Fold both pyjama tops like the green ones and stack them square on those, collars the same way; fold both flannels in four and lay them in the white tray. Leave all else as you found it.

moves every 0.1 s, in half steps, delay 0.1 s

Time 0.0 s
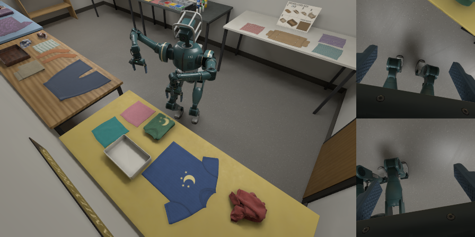C551 R407742582500600501406500535110e394689655 L487750497500600500407500536110e557705521

hold
R500494500 L500494500
R500482500e500482500 L500482500e500482500
R500464500e500464500 L500464500e500464500
R500452500e500454500 L500452500e500454500
R500448500e502452500 L500448500e498452500
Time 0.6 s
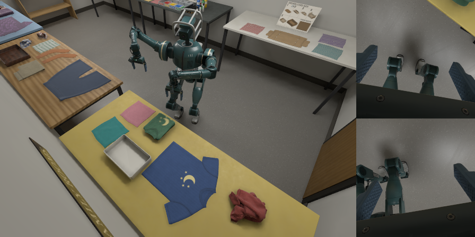C551 R407736582500600501406500535110e394685655 L487744497500600500407500536110e557701521

R500452500e502454500 L500452500e498454500
R500458500e500458500 L500458500e500458500
R500466500e498462500 L500466500e502462500
R500480500e496472501 L500478500e502472498
hold
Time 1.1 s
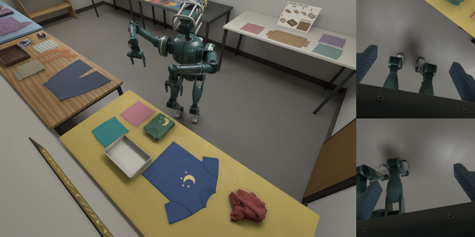C551 R407725581500600501406500535110e394673655 L487732497500600500407500536110e557689521

hold
hold
hold
hold
hold
R498500500
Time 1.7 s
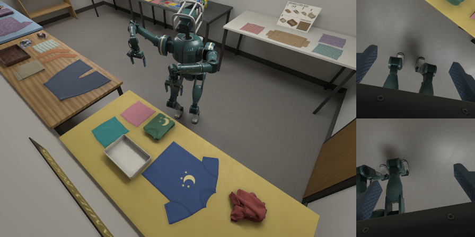C551 R407725581500600501406500535110e394672655 L487732497500600500407500536110e558688521

R494502503498500498500
R491504505497500496500e496516513
R487506506495498495500e496518517
R485508506495496493500e494524519 L500500500
R483510508493496491500e493534521
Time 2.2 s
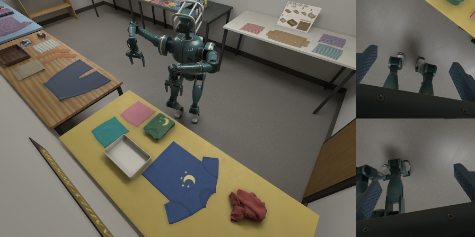C551 R405726582503600498406504534110e393675657 L487732497500600500407500536110e558688521

R483514506493494491500e491540521
R484518504492492489500e488546518
R488524502492490487500e488550514
R492526497490486487500e487556510
R497530492488482487500e486562502
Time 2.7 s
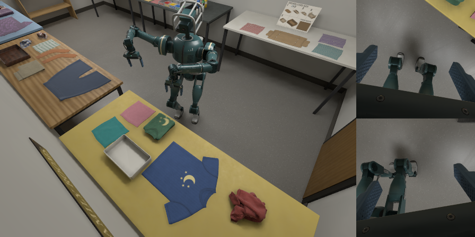C551 R401731584515599491405516526110e390686662 L487732497500600500407500536110e558688521

R504532485488480487500e485566494
R511534476488476487500e483566482
R518534469488470487500e482562470
R525530464488466489500e484560460
R533528457489462493500e485556450 Le500502500
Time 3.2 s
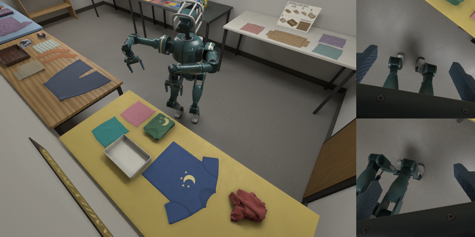C551 R404739577529594485405530500110e386704660 L487732497500600500407500536110e558688521

R540524452489460495500e486546441
R545518447488456500500e489532433
R549514447488454502500e492524428
R550508449491454505500e495516422
R550504451491454509500e498502424
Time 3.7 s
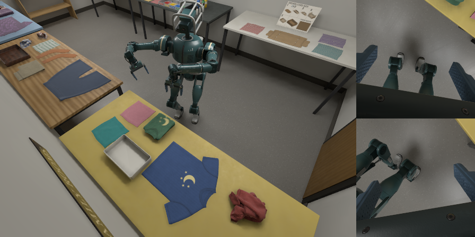C551 R416745564536593489413529460110e383715643 L487732497500600500407500536110e557688521

R548500453491454511500e502490423
R544496456492456515500e504484427
R539496460494458517500e507472430
R536494467494460519500e509464436
R530490470495464521500e512464440
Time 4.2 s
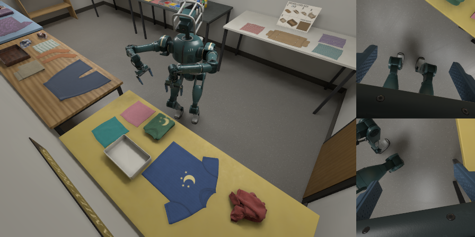C551 R427744552527596497435516426110e384712622 L487732497500600500407500536110e557688521

R523488475497468521500e515464449
R517490477497472521500e514460458
R511492480498476518500e514464466
R510490485498478516500e514468470
R506490487498482514500e513472476
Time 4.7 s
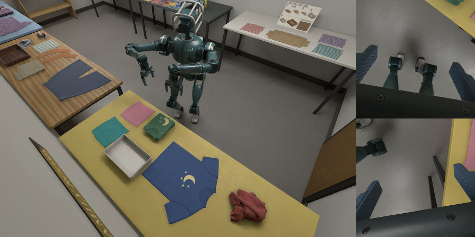C551 R432742546508600500457504410110e387702609 L487732497500600500407500536110e557688521

R503492492500488512500e510478483
R501496494501492508500e507484489
R501498496501496504500
hold
hold
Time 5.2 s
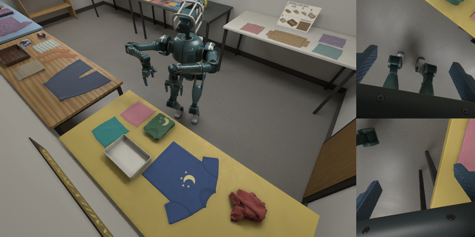C551 R433740544500600500465500406110e390696604 L487732497500600500407500536110e557688521

hold
B501501500
B502503499
R500500500 B504505498
B506508497
B508510497
B510513496
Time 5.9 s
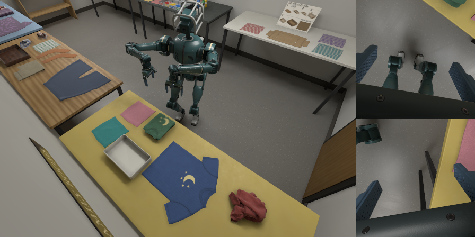C551 R434740542500600500464500407110e391696603 L488732495500600500407500536110e558688518

B511515495
B513517494
B514519494
B516521493
B518523492
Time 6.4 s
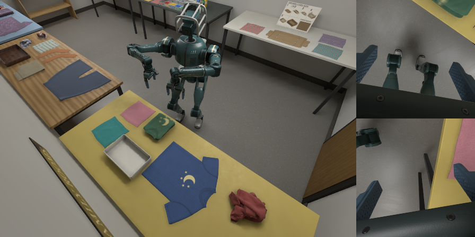C551 R438740535500600500462500407110e396696596 L491732487500600500407500538110e562688508

B519524492
B520526491
B522528491
B523530490
B524532489
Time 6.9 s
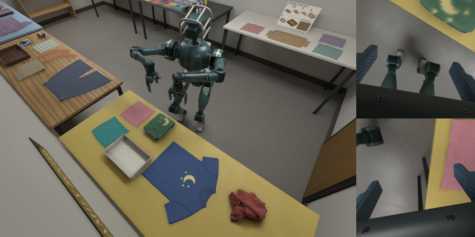C551 R444740523500600500459500409110e404696585 L495732473500600500409500541110e567688492

B526533489
B527534489
B527535488
B528536488
B529537488
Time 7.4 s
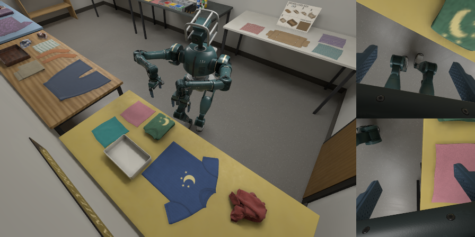C551 R452740506500600500456500410110e414696570 L501732454500600500411500545110e573688471

B530538487
B530539486
B530540487
B531540487
B531540487
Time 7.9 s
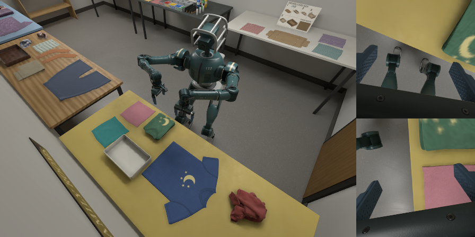C551 R459740487500600500451500413110e425696553 L506732433500600500413500549110e579688446

B531540486
B531540486
B532540487
B531539487
B530539487
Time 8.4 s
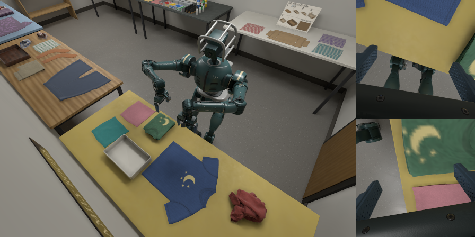C551 R467740466500600500447500415110e436696534 L510732410500600500415500553110e584688419

B530539487
B530538487
B529537487
B528536488
B527535489
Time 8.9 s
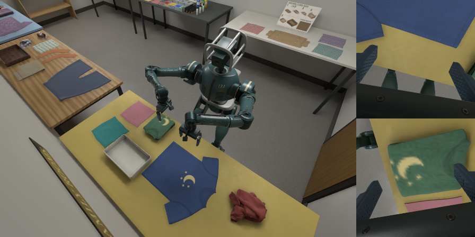C551 R472740446500600500443500418110e445696515 L513732387500600500418500557110e587688393

B526534489
B525533489
B524531489
B523529490
B522528491
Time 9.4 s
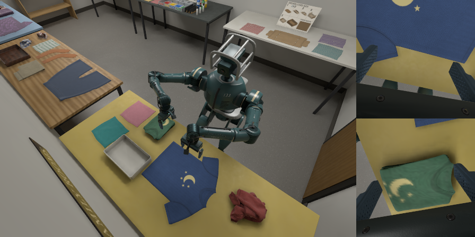C551 R477740429500600500439500421110e452696499 L515732368500600500421500561110e589688371

B520527491
B519525492
B517522493
B516520493
B514518493
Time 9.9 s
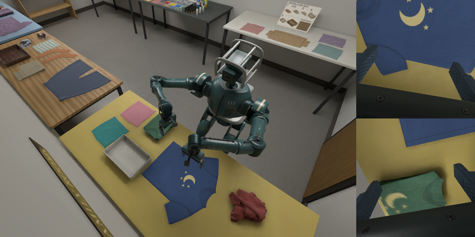C551 R479740415500600500437500422110e457696486 L516732353500600500423500563110e590688353

B513516494
B511514496
B509512496
B507510497
B505508497
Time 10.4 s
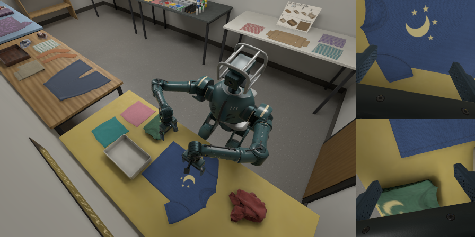C551 R481740407500600500435500424110e460696478 L516732344500600500424500565110e590688343

B504505498
hold
hold
hold
hold
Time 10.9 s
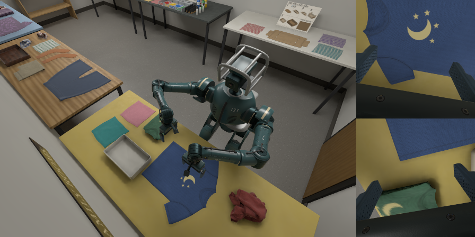C551 R481740405500600500435500424110e461696476 L516732342500600500424500565110e590688340

hold
R500500500500500500497 L506502497500508500497
R498502498500500500492 L514502496500516500492
R497504496 L521506493500524500500
R497506496500500500494 L527510492500530500486
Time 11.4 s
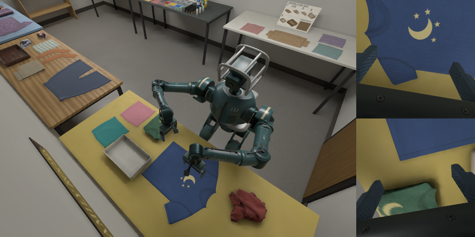C551 R481740405500600500435500424102e461697476 L517733342500600500428500570110e591689339

R497508496 L529516492500534500500
R497512496500500500495 L527518492500534500481
R495514497 L527520492500534500500
R495516497500500500495 L527524494500534500492
R497518496 L529526494500534500500
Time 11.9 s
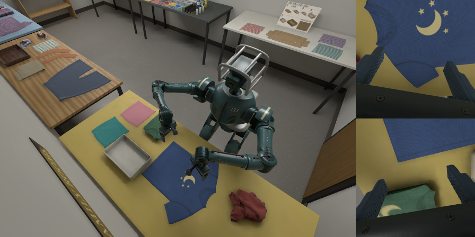C551 R480743404501600500435501424091e461698475 L524737340500600500453500588091e599692335

R497522496500500500494 L527528494500534498495e527510490
R495524497 L527532494500534498500
R495526497500500502495 L528534496500534500495
R497528494 L527536494500534500500
R497530494500500500495 L527538494500534500494
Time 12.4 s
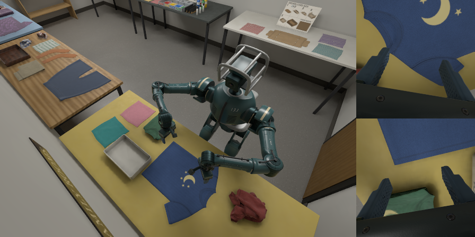C551 R479749403500600500435500424075e460700475 L532745338500600500484500599075e607696332

R495530497 L528540496500534500500
R495532497500500500494 L528540496500534500495
R495534497 L526540497500534500500
R495536497500500500495 L526544497500534498494
R495536497 L528544496500534498500
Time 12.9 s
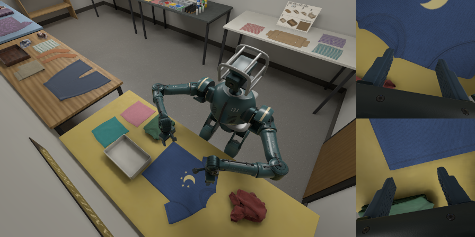C551 R478758401500600501435500424064e460704474 L539756337500600500516500599064e614702330

R497536494498500500496 L528544496500534500496e526516497
R497540494 L526546497500534500500e526516497
R495544497500500500497 L526550497500534500497e524516499
R495556497 L526558498500534500500
R497560494 L524558499500532500500
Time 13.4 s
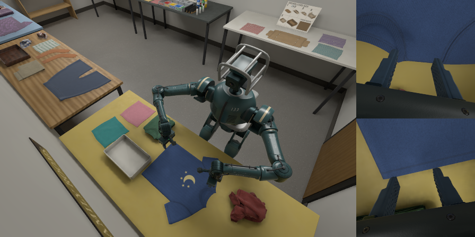C551 R477768400500600500435500424052e460708473 L547769336500600500547500588051e621707329

R497552496e501512494 L520552499500526500500
R498540498e501506494 L514538500500520500500
R498520498e501508496 L508520501
hold
L500500500500500500500
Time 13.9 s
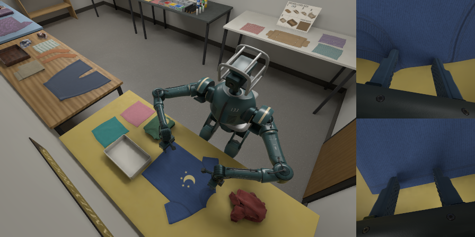C551 R477780400500600500435501424052e461713472 L551780336500600500565500576051e625712329

hold
L500502500
R498508502 L500508500
R495514505 L500512500
L498510500
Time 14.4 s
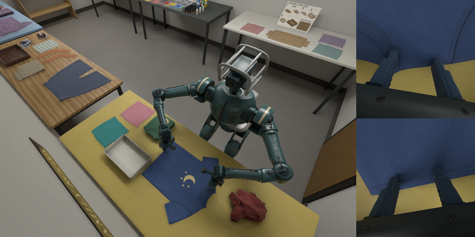C551 R476781400500600500435500424052e461713472 L552781336500600500565500576051e625712329

R498502502500500502500 L498504500500500500497
R500500500500500502497
R500500500500500500508
R500500500500500500490
hold
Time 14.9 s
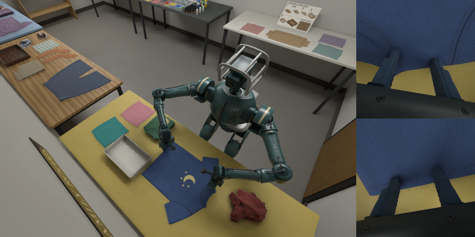C551 R476782400500600500435500424050e461713472 L551782336500600500565500576048e624713330

R500500500500500500503
L500500500500500500503
hold
L500500500500500500497
hold
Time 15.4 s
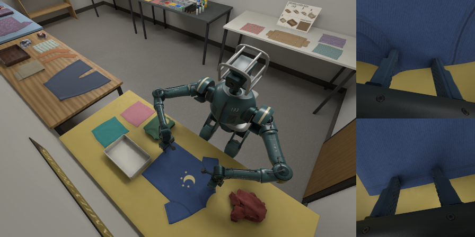C551 R476782400500600500435500424050e461713472 L551782336500600500565500576050e624713330

hold
R500502500 L500502500
R500504500 L500506500
R500506500 L500508500
R500508498
R500510498
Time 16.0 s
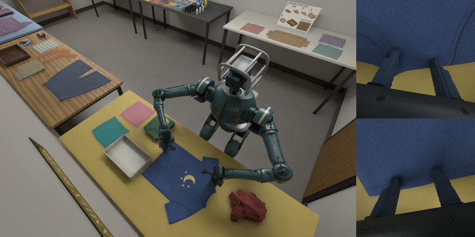C551 R476783400500600500435500424050e461714472 L551782336500600499565500576048e624713330

R500510500
R500508500500500500496 L500508500502500500497
hold
hold
hold
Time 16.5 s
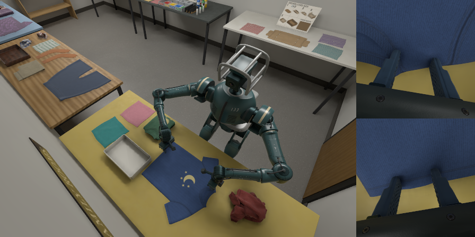C551 R476783400500600500435500424046e461714472 L551782336499600500565500576046e625713330

R500506500500500500496 L502508500500500498496
hold
L502506500
R500508502
R500508502500500498495 L502508500500500500496
hold
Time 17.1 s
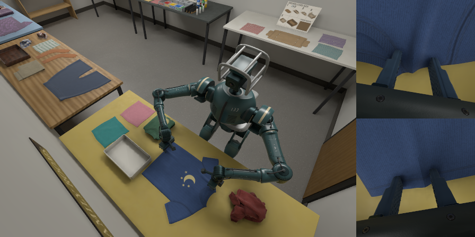C551 R476783400499600500435499424042e461714472 L551782336500600500565500576042e624713330

R500506500
L502506500502500498500
R500508500502500500496 L502508500502500498496
hold
hold
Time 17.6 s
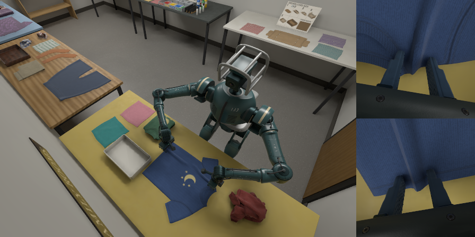C551 R476783400500600500435500424034e461714472 L551782336500600500565500576034e625713330

R500508502500500500500 L500506502
R500506502500500500496 L500508502500500500495
hold
R500508500
L502506500502500498500
